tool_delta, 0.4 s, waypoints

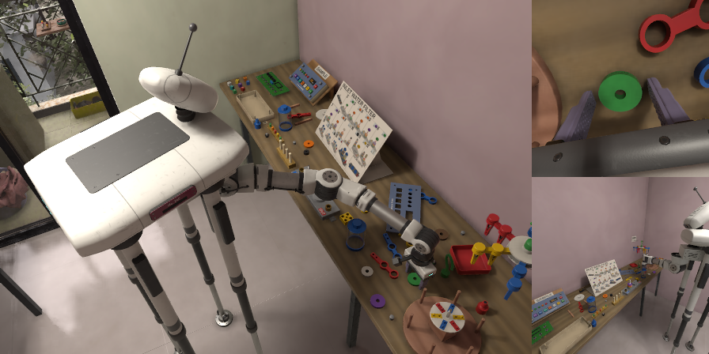R 405 1319 776, 1 100 1, -37 -1 93, 64. Base. Camera 1334, -7 70 71, 100 10 0

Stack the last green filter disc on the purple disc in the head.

R500500500500500500475
